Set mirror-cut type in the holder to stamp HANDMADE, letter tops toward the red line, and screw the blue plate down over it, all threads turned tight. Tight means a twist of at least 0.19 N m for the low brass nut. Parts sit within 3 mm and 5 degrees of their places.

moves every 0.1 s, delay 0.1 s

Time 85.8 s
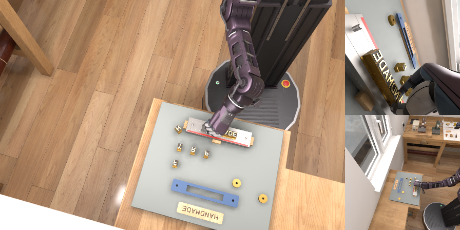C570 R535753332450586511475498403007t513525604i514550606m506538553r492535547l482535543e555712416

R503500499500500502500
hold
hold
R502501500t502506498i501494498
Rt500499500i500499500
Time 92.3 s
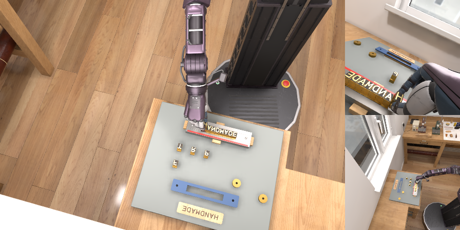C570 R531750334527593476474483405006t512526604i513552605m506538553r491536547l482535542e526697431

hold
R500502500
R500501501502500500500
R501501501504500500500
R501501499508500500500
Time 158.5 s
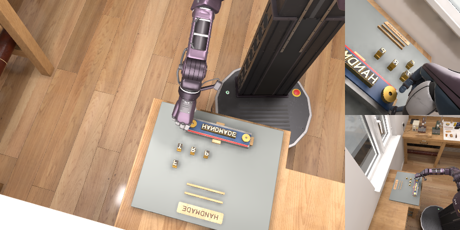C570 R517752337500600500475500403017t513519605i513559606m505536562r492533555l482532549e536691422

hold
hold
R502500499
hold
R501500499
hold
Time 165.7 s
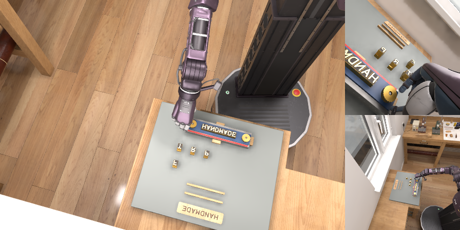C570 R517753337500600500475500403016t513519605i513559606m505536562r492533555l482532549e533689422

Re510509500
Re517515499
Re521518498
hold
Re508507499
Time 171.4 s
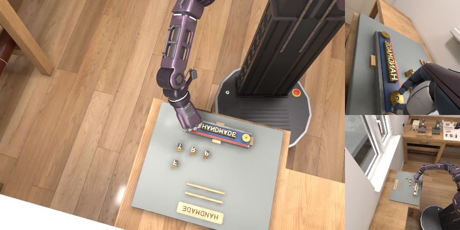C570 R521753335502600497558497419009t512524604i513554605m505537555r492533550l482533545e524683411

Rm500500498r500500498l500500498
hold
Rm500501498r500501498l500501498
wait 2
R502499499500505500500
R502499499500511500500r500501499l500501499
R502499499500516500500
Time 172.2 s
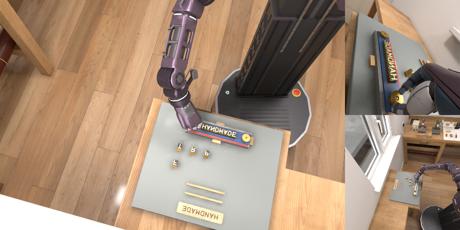C570 R521753335502600497553497415009t511524604i513553605m506538553r492534548l482534543e524682412

R502499499500519500500
R501499499500521500500
R501499499500522500500t509537481i507465480r499501499
R501499499500521500500
R501499499499520500500
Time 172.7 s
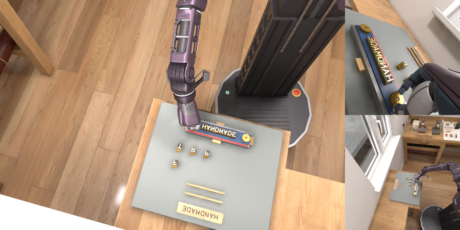C570 R521753336501600497521497402009t509524604i513553605m506538553r491536547l482535543e526682418

R502499499499518501500t511537480
R502499499500517501500
R501499499500516500500
R501499499500516500500
R501499499500517500500
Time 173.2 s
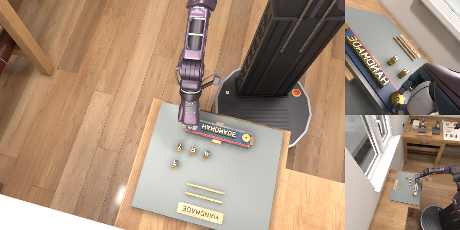C570 R521753336500600496493496400009t508524604i514553605m505538553r491536547l482535543e534690423

R501499499500516500500
R501499499500513500500t513537480i507466480
R501499499500509501500
R501499499501506501500
R501499499500506500500t515538480
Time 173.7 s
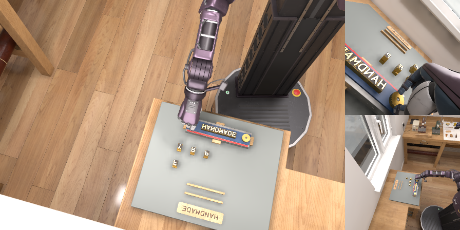C570 R521753336499600497474496403009t507524604i514553605m505538553r491536547l482535543e543697423

R501499499500506500500
R501499499500506500500
R501499499500506500500t516538479
R501499499500506500500
R501499499500506500500
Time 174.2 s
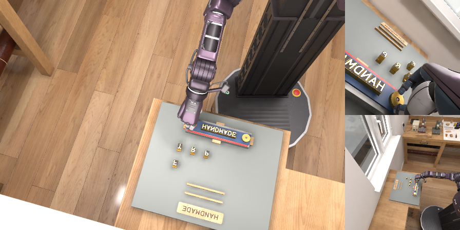C570 R520753336499600497465496406007t511525604i513552605m506537553r491536547l482535543e547699423

R505499498500505500500i507469482
R506499497500505500500
R506499497500506500500
R506499497500509500500
R506499497500513499500
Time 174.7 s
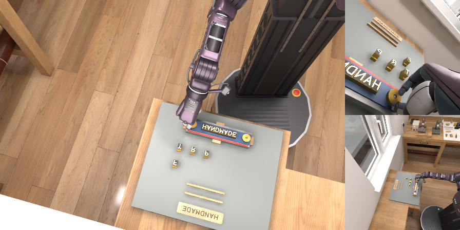C570 R520753336498600497455496411006t512526604i513551605m506537553r491536547l482535543e551702422

R506499497500512499500
R506499497500508500500
R506499497500506500500
R506499497500505500500
R505499497500506499500
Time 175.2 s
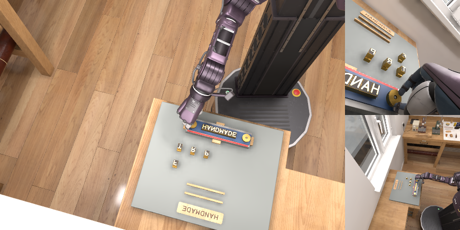C570 R520753336497600497443496418006t509526603i513552605m506537553r491536547l482535543e558706420

R505499497500505499500t515536480
hold
R505499497500501500500
hold
Rt507532482i507470481
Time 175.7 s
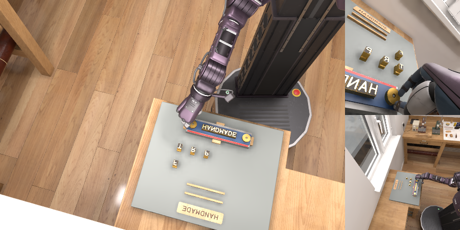C570 R519752337497600497438496421000t512539600i514544602m506537553r491536547l482535543e559707419

R510502494500500499500t505523487i506473483
hold
Rt506519488
Ri507471481
hold
Rt507516490i506473483
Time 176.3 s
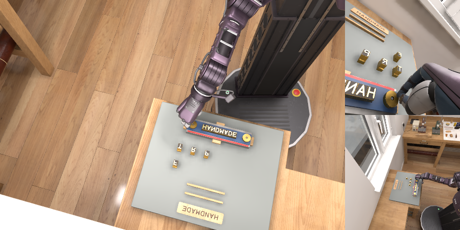C570 R519752336496600497438495422000t509543598i514546603m506537553r491536547l482535543e560707418

R508503498t505504498i503485492m500500502r500499503l500500501
Rt504485505i500504500m500499506r501498507l501498504
Rt503477506i499513502r500499505l501498506
R506500498i499514502
R503495500t501480504i499512502m500500502r500500502l500499503
R501492502t501481502i499504500m500500502
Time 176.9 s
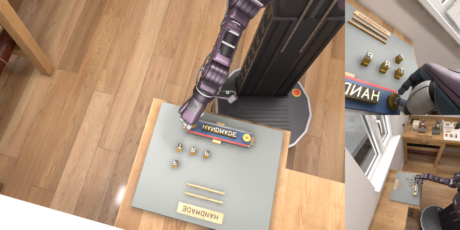C570 R521751335497600497438496421007t513528603i513559605m506536559r491534553l482533548e560707418

R501493501t500492501m500500503r500500502l500500501
Rt500501500i500499500
Ri500499500r500500501
Rt499504500
hold
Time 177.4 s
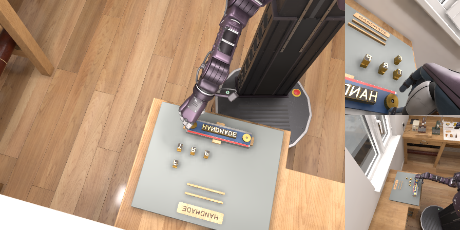C570 R521749335498600497438496421018t513518605i513560605m506536562r492534555l482533550e559707419

Rt500501500
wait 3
R500502499502500499500
R500504498503500498500
R500506498
R501507498501500499500
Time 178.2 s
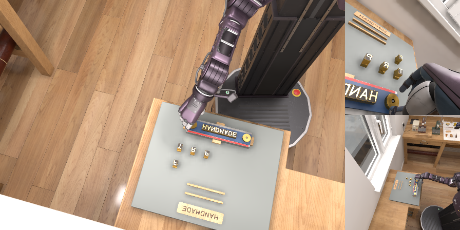C570 R521750335499600500438499421017t513519605i512560605m506536562r492534555l482533550e558707417

R501506499
R501505500
R501503500
hold
hold
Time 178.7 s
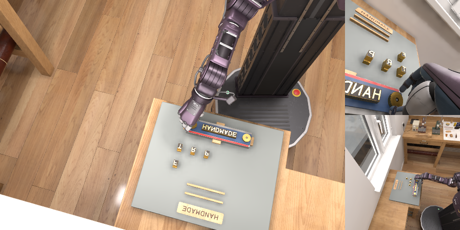C570 R521752335500600500439500421017t513519605i512560605m506536562r492534555l482533550e558707417

hold
R501498499500494500500
R501497499500486500500
R501498500500476500500
R501499500500468500500
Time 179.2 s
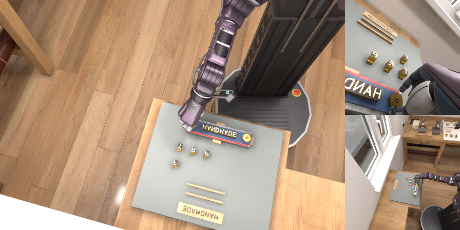C570 R521752335500600500453500412017t513519605i512560605m506536562r492534555l482533550e552704419

R501500500500464500500
R501499499500462500500
R501500499500462499500
R501499499500462499500e456461485
R500499500500463500500
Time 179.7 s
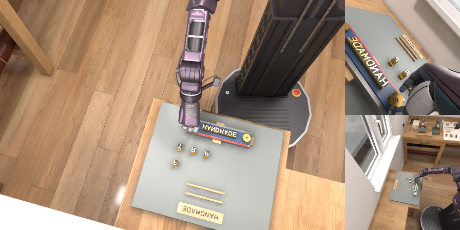C570 R521752335500600500513500401017t513519605i512560605m506536562r492534555l482533550e528685418

R501499499500465500500
R501501499500472500500
R502503499500480499500
R502503500500489499500
R501502500500496500500
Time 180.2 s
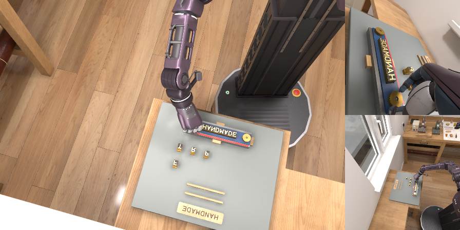C570 R521753335500600500553500415017t513519605i512560605m506536562r492534555l482533550e523682411

hold
hold
R500500500498500499500t499500500
R500499500497500498500
hold
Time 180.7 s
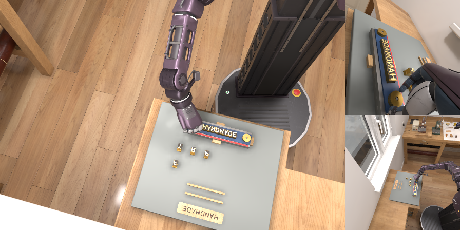C570 R521753335501600498553498416017t513519605i512560605m506536562r492534555l482533550e524682411

hold
Rt499500499
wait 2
Rt500504500i500495500
R502499500t501503501
Rt501503501i500495500
Rt501498500i501495500
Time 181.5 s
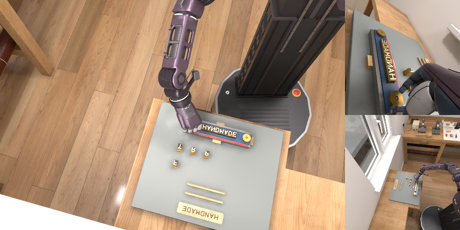C570 R521753335502600497553497416013t512521605i513556605m506536562r492534555l482533550e524682412

hold
Rt502513497i502489497m500500499r500500499
Rt502522494i503482493m500500497r500500497l501500498
Rt502520494
Rt502521493i503481492m500500497l501500498
Rt502524492i503477490m500500497r500500498l500500498
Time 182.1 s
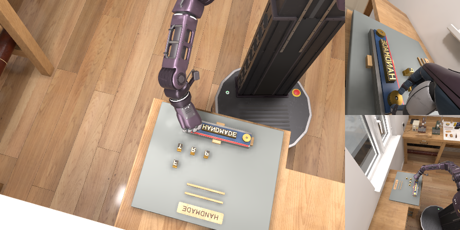C570 R521753335502600497553497415010t513523604i514553605m506536558r492534552l483533548e524682412

Rt503527490i504474488r500500498l500500498
R503499501500500500500t503531487i504471485m500500497r500500498l500500498
Rt504534484i505468482r500500498l500500498
Rt506537481i507466479m500500498r500500498
Rm500501498r500501498l500501498
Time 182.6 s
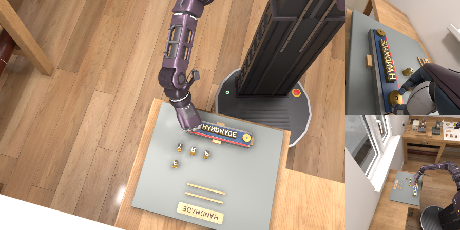C570 R521753335502600497553497415008t511524604i513552605m506537555r492534549l482533545e524682412

hold
Rr500501499
hold
hold
R502499500500500500500i507467480m500500499r499501499l500501499
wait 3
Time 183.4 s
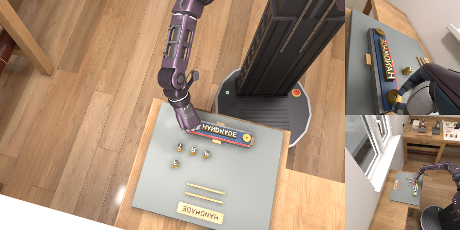C570 R520753334501600497553497415007t511525604i513551604m506537552r491536547l482535543e524682412

Rt506532485i506470483
R505499501t503515495i503485494
R506499502t500499500i500501500
Rt500498500i500502500
Rt501497500i500504500
R503499501t502496500i500505500m500499503r500499502l500500501
Rt503497500i500506500m500499506r500498505l500498504
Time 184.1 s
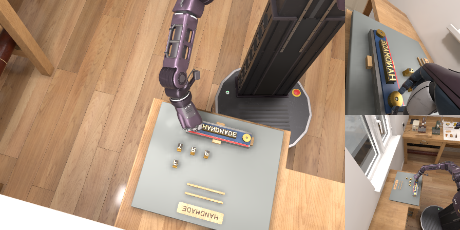C570 R522752335502600497553497415015t511520604i513557605m506537553r491535547l482535543e524682412

Rt503498500i500503500m500499507r500500504l500499503
Rt501500500r500500502l501499505
Rm499500504r500500502
Rl501499503
Rr500500502
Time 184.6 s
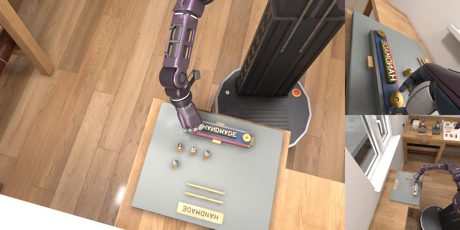C570 R522752335502600497553497415017t513519604i513560605m505536562r491534553l482533549e524682412

R501499499r500500502l500500501
hold
hold
Rr500500501
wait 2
R501498500500496500500
R501497500501493500500
R501497500501488501500
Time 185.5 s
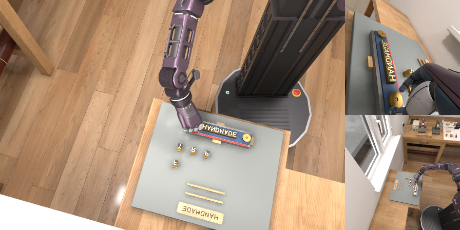C570 R521752335502600497557497418017t513519604i513560605m505536562r491534555l482533550e523682411

R501499500501484501500
R502500500501481501500
R502501500502481501500
R501502500501486501500
R501503500501490501500
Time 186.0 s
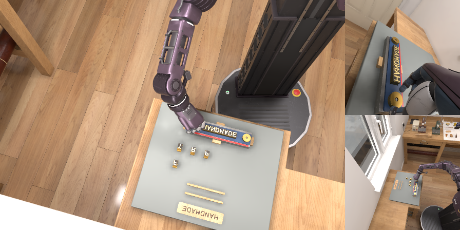C570 R522752335500600499577499437017t513519604i513560605m505536562r491534555l482533550e522682405

R502504500
R501503500
hold
hold
R501500500499500498500i499500501
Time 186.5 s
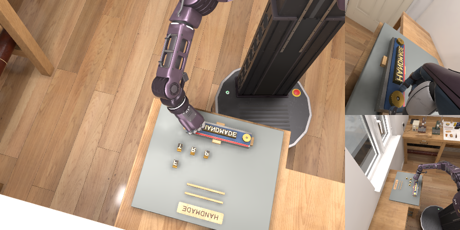C570 R522753335500600500580500440017t513519604i513560605m505536562r491534555l482533550e523682403

R501499500498500497500
hold
R501499500
hold
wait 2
Rt500504500i501493499
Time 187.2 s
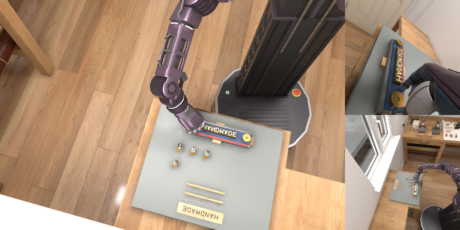C570 R522753335503600498580496440017t513519604i512560606m505536562r491534555l482533550e523683403

hold
Ri500493500
Rt500498500i500496500
Rt501512497i502488496r500500499l500500499
Rt503527490i505475488m500500498r500500498l501500498
Rt504537482i506467480m500500497
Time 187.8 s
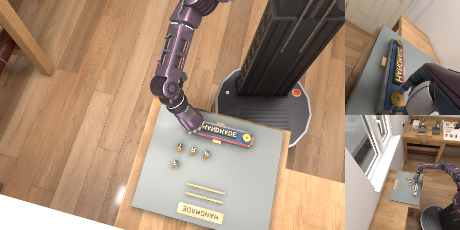C570 R522753335503600498580497440011t513521604i513553605m505536562r491534555l482533549e523683403

Ri507468481r500500498l501500498
Rt504537482i507467480m500500497r500500498l501500498
Rr500500498
Rt504536482m500500497r500500498l500500498
hold
Rm500500497r500500498l500500498
hold
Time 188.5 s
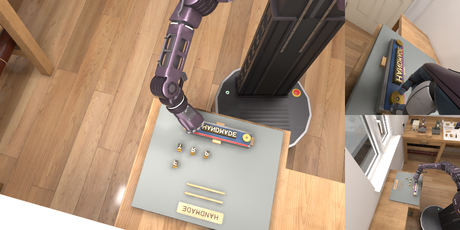C570 R522753335503600498580497440009t513523604i513553605m505536555r492534550l482533545e523683403

Rr500501498l500501498
Rm500501499r500501498
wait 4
R501499501
hold
hold
R501499501500504500500
R501499501500509500500
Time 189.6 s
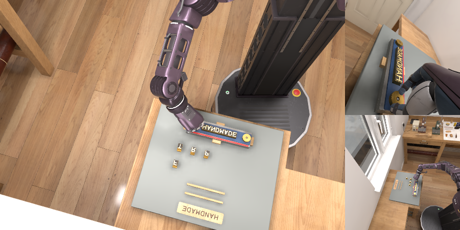C570 R522753335503600498579497439010t513523604i513553605m505537553r492535548l482534543e523683404

R501499501500512500500
R501499500500512500500
R501499500500511500500
R501499500500511500500
R501499500500512500500
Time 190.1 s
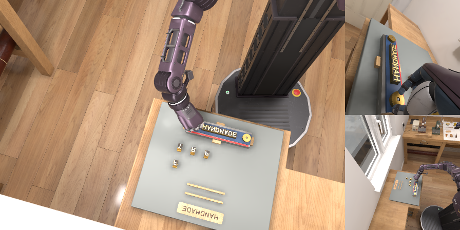C570 R522753335502600498566497425009t509523603i514553605m505537553r492535548l482534543e524683409

R500499500500512500500
R500499500499512500500t510536482m500501499r500501499l500501500
R500499500499512500500
R500498500500512500500
R500499500500512500500t513535482r500501500
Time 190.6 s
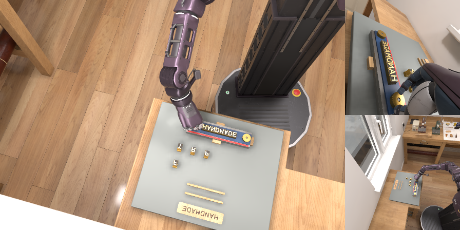C570 R522753335502600497549496413009t506524603i514553605m505538552r492536547l482535543e525683413

R500499499500512500500e498495506
R500498500500512501500t516535482i506467481
R500498500500512501500
R499498500500512500500
R499498500500509500500t518536482
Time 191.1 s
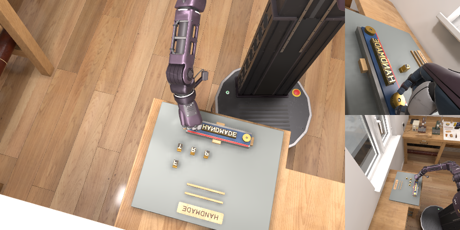C570 R522753335502600497531496405009t505524603i514552605m505538552r492536547l482535543e524681417

R499499500500506501500
R499499500500505501500
R500499500500505500500t519536481i506468481
R500499500500505500500
R501500500500500500500t520537480
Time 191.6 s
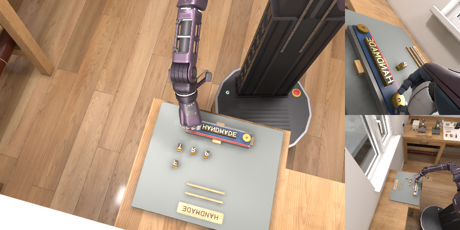C570 R522753335502600496524496403009t505524603i514552605m505538552r492536547l482535543e525682418

hold
hold
hold
hold
R501499500500494501500t516532486i504472486
R501499500500488501500t508512497i501489496
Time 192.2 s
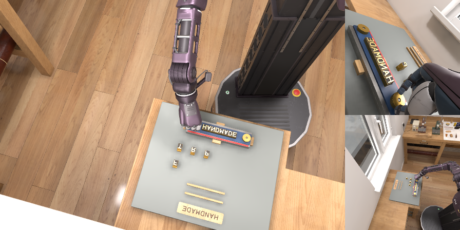C570 R522753335501600496528496404009t506524603i514552605m505538552r492536547l482535543e524681417

R500499500500490500500t500499500i500501500
R501497500500496500500t500497500i500503500
R501490500t499496500i500504500
R501480500499501501500t503484500i499516500m500499504r500500502l500499503
R502467501493504507500t505486500m500498506r500498505
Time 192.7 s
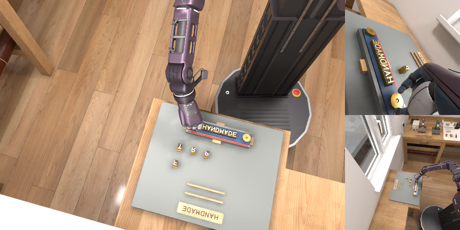C570 R522749335501600496537496407020t506517604i514560605m505538553r492536548l482535544e522678417

R504456501485507513500t506491501i499510500m500498506r500499503e506489535
R506450502481508516500i499503500m500500505r500498503l501498503e521503542
R504452502483508516500m500500504r500498503l501499503
R502467501489505511500l501499502
Rr500500502l500500501
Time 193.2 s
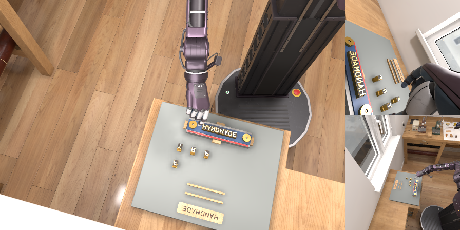C570 R523728336478594474529480406033t512508605i513571605m505536561r492533554l482532549e530679433

R500498499499501501500l500500501
R500501499
Rr500501501
Rl500500501
hold
